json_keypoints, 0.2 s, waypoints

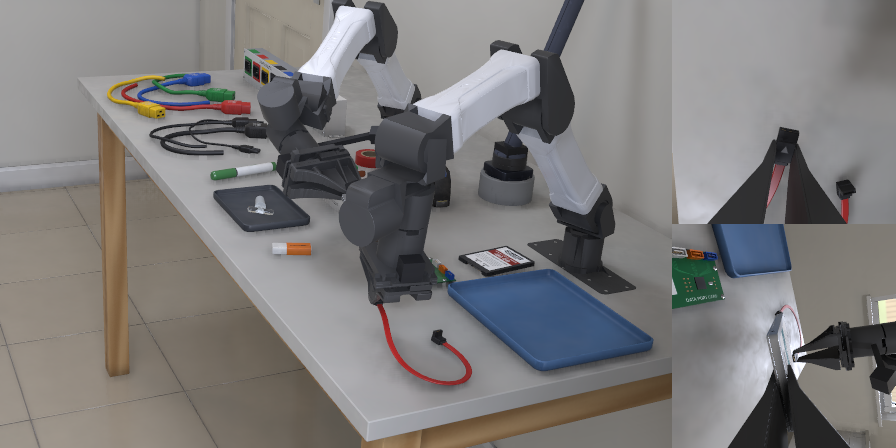R 402 197 114, -10 94 -34, 2 34 94, 6. L 473 387 54, -1 -16 -99, -99 14 -1, 13. Camera 1059 1422 641, -41 -83 -38, -90 42 6
{"right": {"points": [413.9, 84.6, 154.1, 401.7, 192.5, 101.4, 402.3, 201.4, 126.0]}, "left": {"points": [474.1, 406.6, 172.9, 456.7, 389.6, 54.2, 489.3, 385.0, 54.6]}}

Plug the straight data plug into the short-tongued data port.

{"right": {"points": [425.4, 83.4, 151.5, 413.8, 192.4, 101.6, 414.2, 199.2, 120.4]}, "left": {"points": [458.8, 389.0, 179.8, 445.3, 358.1, 64.1, 468.1, 356.0, 64.2]}}
